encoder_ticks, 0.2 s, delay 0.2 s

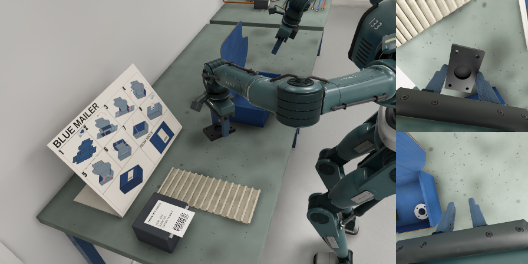R joints 99 57 -101 126 71 -77 72, 439 -212 138, 37 -1 -93, -2 -100 0, 28. L joints 107 52 -115 93 99 -77 88, 495 298 120, 1 0 -100, 77 -64 1, 55. Torso joints 413. Base. Camera 195 972 773, 37 -65 -67, -91 -40 -11
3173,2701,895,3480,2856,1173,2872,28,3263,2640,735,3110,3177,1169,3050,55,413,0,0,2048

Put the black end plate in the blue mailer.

3172,2701,895,3481,2855,1173,2873,28,3258,2533,770,3175,3185,1171,3027,45,414,0,0,2048
